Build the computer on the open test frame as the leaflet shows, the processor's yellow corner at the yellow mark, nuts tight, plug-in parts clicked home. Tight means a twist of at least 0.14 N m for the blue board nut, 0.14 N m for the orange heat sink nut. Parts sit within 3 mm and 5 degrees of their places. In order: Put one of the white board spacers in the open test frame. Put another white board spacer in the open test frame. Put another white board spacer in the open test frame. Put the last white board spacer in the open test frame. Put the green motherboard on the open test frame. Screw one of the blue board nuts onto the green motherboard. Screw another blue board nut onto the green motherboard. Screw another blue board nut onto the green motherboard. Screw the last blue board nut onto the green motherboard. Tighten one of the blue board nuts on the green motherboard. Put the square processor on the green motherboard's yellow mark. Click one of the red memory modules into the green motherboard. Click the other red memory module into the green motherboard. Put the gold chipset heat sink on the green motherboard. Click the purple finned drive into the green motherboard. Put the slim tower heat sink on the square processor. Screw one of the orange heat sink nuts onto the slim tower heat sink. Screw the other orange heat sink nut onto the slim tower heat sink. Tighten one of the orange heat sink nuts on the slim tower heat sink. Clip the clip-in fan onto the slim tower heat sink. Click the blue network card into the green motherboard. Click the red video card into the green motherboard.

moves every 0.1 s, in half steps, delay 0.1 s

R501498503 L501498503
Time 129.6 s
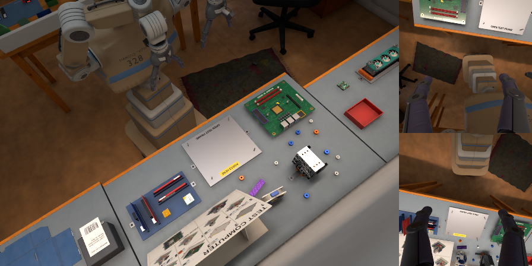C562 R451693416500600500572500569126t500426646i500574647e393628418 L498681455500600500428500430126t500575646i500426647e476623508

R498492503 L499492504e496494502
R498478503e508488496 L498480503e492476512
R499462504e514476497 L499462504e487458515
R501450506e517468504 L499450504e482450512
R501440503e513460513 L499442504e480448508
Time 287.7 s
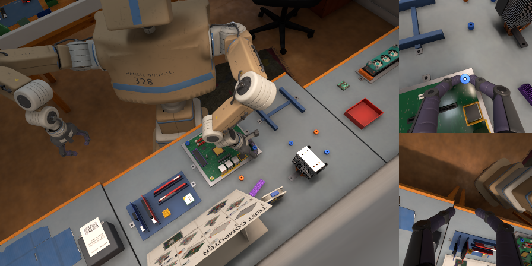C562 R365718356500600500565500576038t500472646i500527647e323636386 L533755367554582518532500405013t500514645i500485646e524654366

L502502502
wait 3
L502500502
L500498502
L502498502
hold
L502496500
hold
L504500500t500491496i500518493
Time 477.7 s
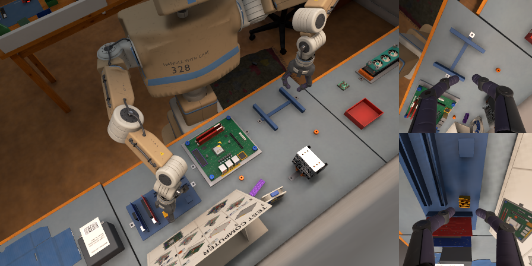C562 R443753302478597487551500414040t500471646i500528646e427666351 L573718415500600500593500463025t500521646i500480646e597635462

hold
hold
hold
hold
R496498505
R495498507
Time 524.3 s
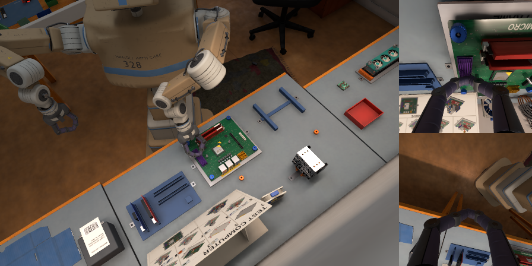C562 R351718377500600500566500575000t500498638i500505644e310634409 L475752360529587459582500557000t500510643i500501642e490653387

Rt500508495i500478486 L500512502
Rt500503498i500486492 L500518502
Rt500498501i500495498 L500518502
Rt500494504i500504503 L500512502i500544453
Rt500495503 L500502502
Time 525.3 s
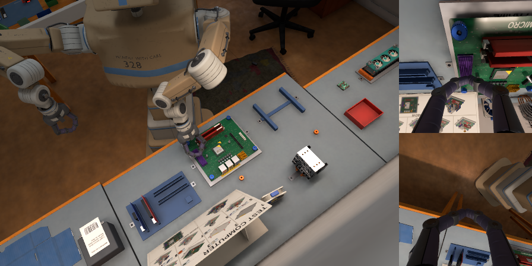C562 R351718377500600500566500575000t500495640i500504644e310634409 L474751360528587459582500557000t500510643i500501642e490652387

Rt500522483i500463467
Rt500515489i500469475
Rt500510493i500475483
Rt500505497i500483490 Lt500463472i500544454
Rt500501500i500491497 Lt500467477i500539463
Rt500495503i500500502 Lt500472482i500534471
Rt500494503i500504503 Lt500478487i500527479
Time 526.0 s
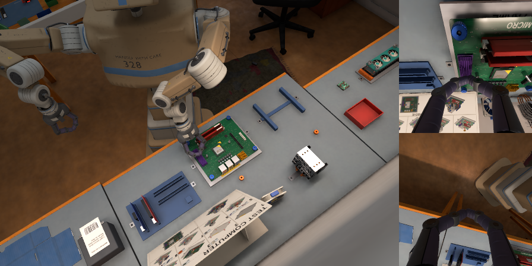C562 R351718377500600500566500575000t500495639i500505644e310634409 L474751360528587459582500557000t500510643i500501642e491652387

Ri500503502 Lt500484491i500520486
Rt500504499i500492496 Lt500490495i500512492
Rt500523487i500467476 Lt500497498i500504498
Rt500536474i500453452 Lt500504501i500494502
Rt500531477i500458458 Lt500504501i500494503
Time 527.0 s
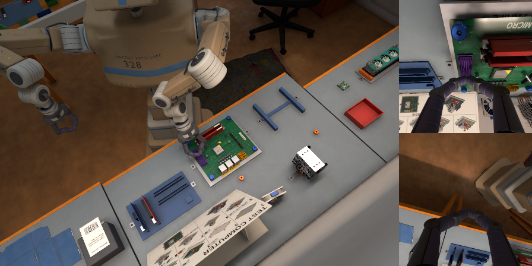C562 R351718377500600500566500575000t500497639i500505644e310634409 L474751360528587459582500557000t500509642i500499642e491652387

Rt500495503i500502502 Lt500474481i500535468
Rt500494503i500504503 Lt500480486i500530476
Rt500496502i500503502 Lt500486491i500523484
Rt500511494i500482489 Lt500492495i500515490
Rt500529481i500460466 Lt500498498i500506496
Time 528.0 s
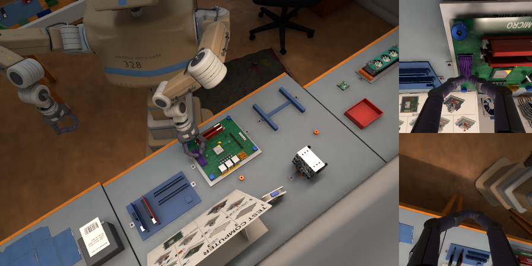C562 R351718377500600500566500575000t500498638i500505644e310634409 L474751360528587459582500557006t500515644i500493645e491652387

Rt500506496i500480488 Lt500461470i500547447
Rt500501499i500489494 Lt500469476i500540459
Rt500497502i500498500 Lt500475482i500534469
Rt500494504i500504503 Lt500481487i500529477
Rt500495503 Lt500486491i500522484
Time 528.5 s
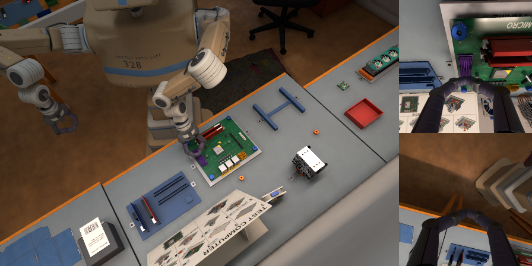C562 R351718377500600500566500575000t500494640i500505644e310634409 L474751360528587459582500557000t500508640i500499641e491652387

Rt500501500i500497499 L502494502t500490494i500517488
Rt500520488i500470479 L502488502t500506500i500497499
Rt500535475i500454455 L506482502t500528505i500467507
Rt500534472i500455450 L518472501t500538504i500453507
Rt500527479i500459460 L536466496502500502500t500530503i500460505
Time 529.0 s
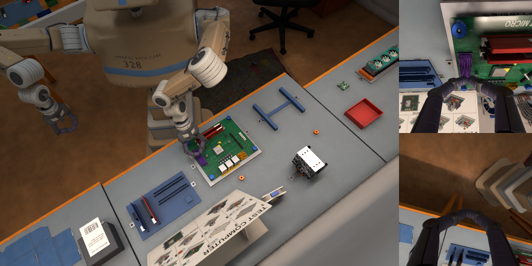C562 R351718377500600500566500575000t500496640i500504644e310634409 L475749360528587459582500557008t500518642i500493642e491650388

Rt500520485i500464469 L565464492t500514500i500479500
Rt500514490i500470477 L589466490504500502500t500502500i500494499
Rt500508494i500477484 L605468487504500502500t500498501i500500499e609472523
Rt500504498i500484491 L611468485504500502500e612472535
Rt500499501i500493498 L615466486504500502500t500498501i500502500
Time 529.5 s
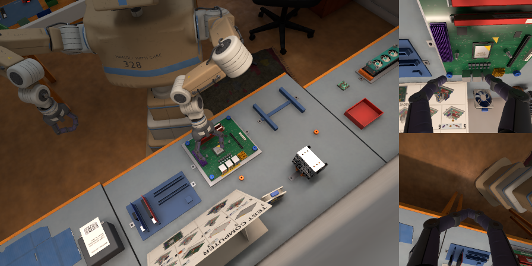C562 R351718377500600500566500575000t500497638i500505644e310634409 L493741357527588461582500557074t500546645i500455647e512643391

Rt500494504i500503503 L613466487504498502500t500498500e619502550
Rt500494503i500503503 L615466486504498502500i500502500e613512556
L613470485504500502500
Rt500512494i500482489 L613468485504500502500t500499500e584518560
Rt500529482i500460466 L613468485504500502500e570520557
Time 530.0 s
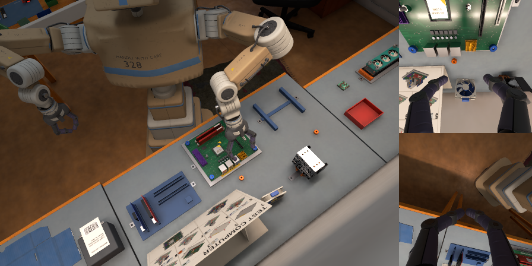C562 R351718377500600500566500575002t500490642i500508647e310634409 L523733353524590465582501557069t500543646i500457647e542642405

Rt500537470i500453446 L613466487504498502500i500501500
Rt500531475i500457455 L611466487504498500500t500499501
Rt500524482i500462464 L611466485504500500500t500499500i500501500
Rt500517488i500467472 L611470483504500502500t500499500e521516519
Rt500511492i500473480 L613472485504500502500
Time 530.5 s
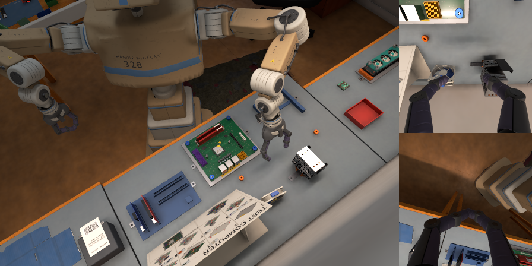C562 R352718377500600500566500575000t500498638i500505644e310634409 L552725349522593469582500558067t500542646i500458647e556645419

Rt500506496i500480488 L607482487
Rt500501500i500488495 L591496488502500498500
Rt500496502i500497500 L567508490502500498500
Rt500493504i500503503 L538514495
Rt500495503i500503502 L516514499
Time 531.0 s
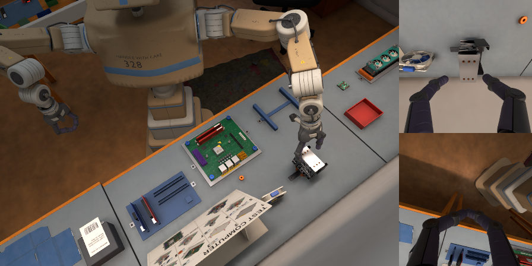C562 R352718377500600500566500575000t500494640i500506645e310634409 L578723345520594472582500558067t500542646i500458647e557649418

Rt500501500i500497499
Rt500521488i500471479 L498498502500500500500
Rt500535475i500455455
Rt500534472i500455450
Rt500527479i500459460
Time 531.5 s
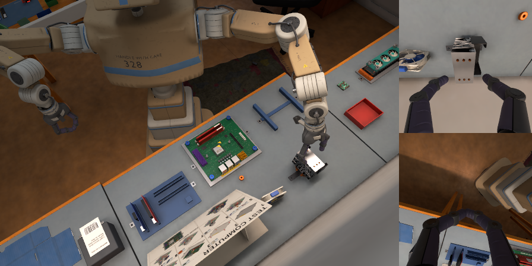C562 R352718377500600500566500575000t500496640i500504644e310634409 L581725345520594472582500558067t500542646i500458647e557650417

Rt500520485i500464469
Rt500514490i500470477
Rt500508494i500477484
Rt500504498i500484491
Rt500499501i500493498
Rt500494503i500502502 L496496504
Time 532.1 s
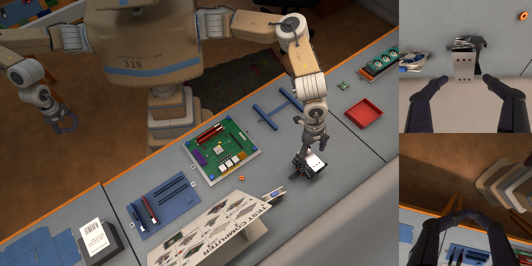C562 R352718377500600500566500575000t500495639i500505644e310634409 L580725345520594472582500558067t500542646i500458647e557650417

Rt500494503i500503503 L494496504
hold
Rt500510496i500485491
Rt500528483i500462468
Rt500537470i500453446
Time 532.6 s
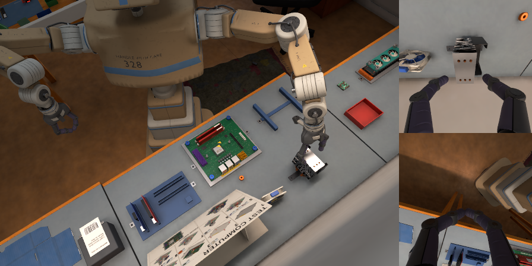C562 R352718377500600500566500575000t500493641i500504644e310634409 L580725345520594472582500558067t500542646i500458647e557650417

Rt500531475i500458456 L498500502
Rt500524482i500462465 L498508500500502500500
Rt500517488i500467474 L498518500500504500500e501520492
Rt500511493i500474482 L498526500498504500500e506530496
Rt500506496i500481489 L498530502498504500500e506528496
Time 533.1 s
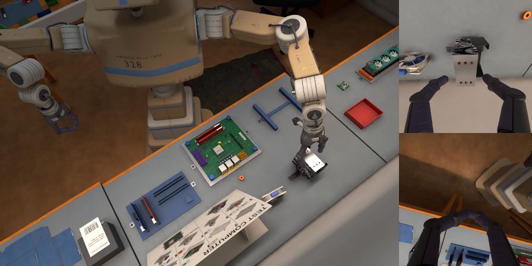C562 R352718377500600500566500575000t500498638i500505644e310634409 L580728344519594472583500556067t500542646i500458647e557651417

Rt500501499i500490495 L498530502
Rt500496502i500499500 L498526502
Rt500494503i500504503 L498518504
L498508504
Rt500503499i500494497
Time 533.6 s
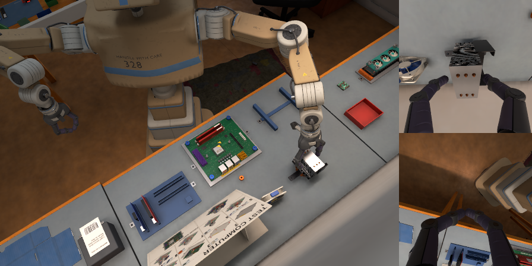C562 R352718377500600500566500575000t500491641i500507646e310634409 L580735344519594471583500555067t500542646i500458647e558657417

Rt500522488i500468477
Rt500535474i500454452
Rt500534473i500456451
Rt500526480i500460461
Rt500519486i500465470 Lt500495500i500505500
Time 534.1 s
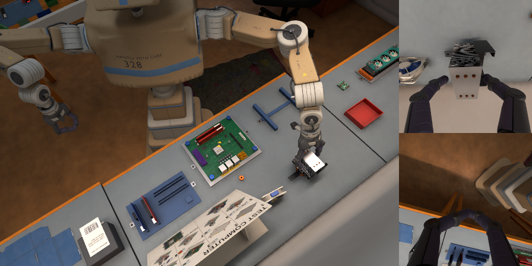C562 R352718377500600500566500575000t500498638i500505644e310634409 L580735344519594471583500555067t500542646i500458647e559657417

Rt500513491i500471478
Rt500508494i500478485 Lt500495500i500505500
Rt500503498i500485492 Lt500495500i500505500
Rt500498501i500494498 Lt500495500i500505500
Rt500494504i500503503 Lt500495500i500505500
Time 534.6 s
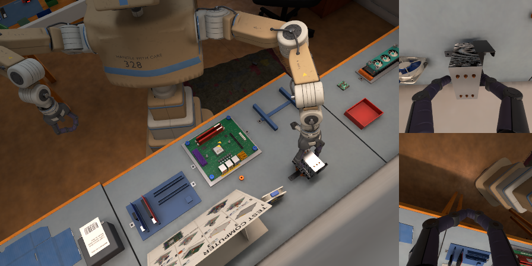C562 R352718377500600500566500575000t500495639i500505644e310634409 L580735344519594471583500555054t500535646i500465647e559657417

Rt500494503i500504503 Lt500495500i500505500
Rt500496502i500503502 Lt500495500i500505500
Rt500515492i500477485 Lt500501500i500506500
Rt500532479i500457461 Lt500502500i500502500
Rt500536471i500454447 Lt500487497i500517495
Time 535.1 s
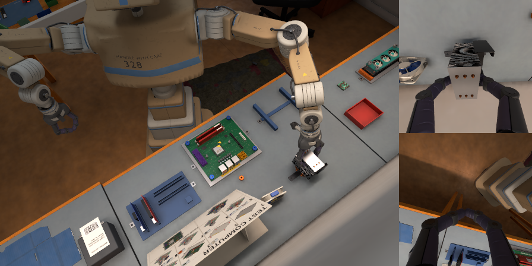C562 R352718377500600500566500575000t500494640i500504644e310634409 L580735344519594471583500555044t500531646i500471647e559657417

Rt500529477i500458457 Lt500474491i500534486
Rt500522483i500462466 Lt500466485i500545476
Rt500515489i500468474 Lt500468486
Rt500510493i500475482 Lt500468486i500546476
Rt500505497i500482489 Lt500468487
Rt500501500i500490496
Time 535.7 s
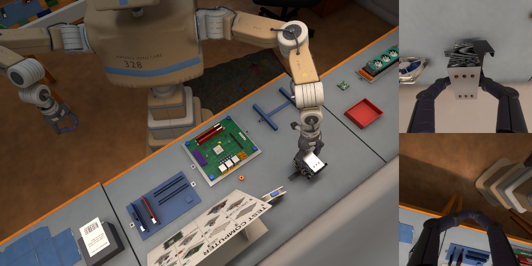C562 R352718377500600500566500575000t500497638i500505644e310634409 L580735344519594471583500555039t500528645i500472646e559657417

Rt500495503i500499501
Rt500494503i500504503
Ri500503502
Rt500506497i500489494
Rt500525485i500465472
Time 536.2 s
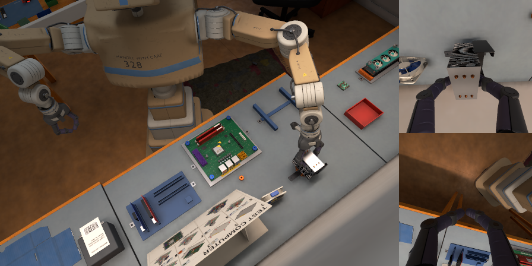C562 R352718377500600500566500575001t500490642i500508646e310634409 L580735344519594471583500555039t500528645i500472646e559657417

Rt500536472i500453449 L498492502
Rt500530478i500458458 L498484502
Rt500523484i500463467 L494474504500504500500
Rt500516489i500468475 L488466505500510500500
Rt500510493i500475483 L473462510500524500500
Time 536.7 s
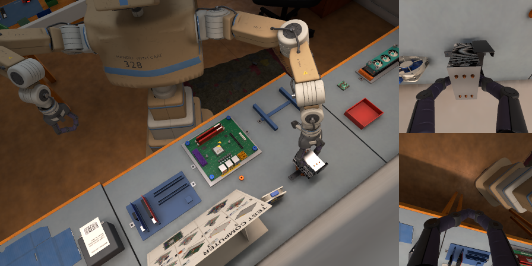C562 R352718377500600500566500575000t500498638i500505644e310634409 L579733344518594471584500554039t500528645i500472646e559656417

Rt500505497i500482490 L453464515500546500500
Rt500499500i500491496 L437470520500564500500
Rt500495503i500500501 L428476523500576500500
Rt500494504i500504503 L422478525500582500500
L420478525500584500500
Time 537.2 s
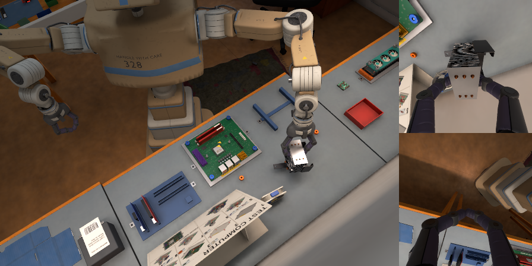C562 R352718377500600500566500575000t500493640i500506645e310634409 L565726349502594466600500504039t500528645i500472646e563653426

Rt500506498i500490495 L420478523500584500500e498486504
Rt500525486i500465474 L420478523500582502500e492482493
Rt500537472i500452450 L418478523500584502500e487480485
Rt500530477i500458459 L420478523500584500500
Rt500523483i500463468 L420478521500582500500
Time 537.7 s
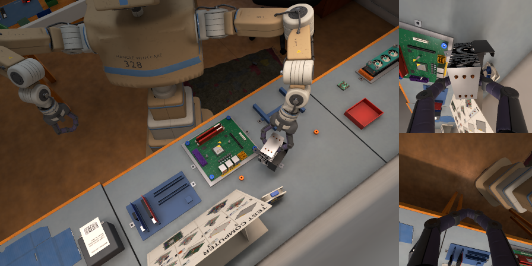C562 R352718377500600500566500575000t500497640i500505644e310634409 L543722354477594474575500434039t500528645i500472646e563650428

Rt500516488i500469476 L418476521502584500500
Rt500510493i500476484 L416478521502584500500
Rt500504497i500484491 L416478523500584500500
Rt500499500i500493497 L418478523500584502500
Rt500494502i500503502 L418480523500584502500e437464448
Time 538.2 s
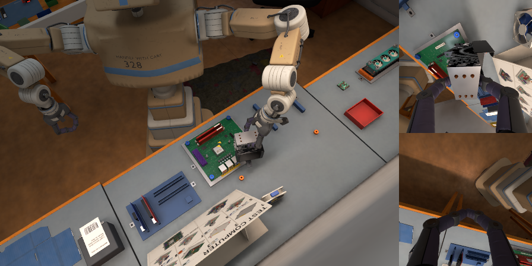C562 R352718377500600500566500575000t500495640i500505644e310634409 L522717360466594497508500400039t500528645i500472646e555644418

Rt500495503i500504503 L416484521500584502500e427462447
L416490521500584500500
Rt500515493i500478486 L421502519500582500500
Rt500532478i500457461 L433516518500578500500e421498447
Rt500536469i500454446 L453524515500564502500
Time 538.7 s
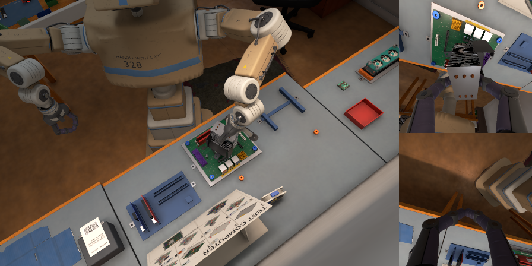C562 R351718377500600500566500575000t500494641i500504644e310634409 L501716365474594522437500422039t500528645i500472646e537635405

Rt500530476i500458457 L471524510500546502500
Rt500523483i500463466 L487516507500528502500
Rt500516489i500468474 L498504504
Rt500510493i500475482
Rt500505497i500482490
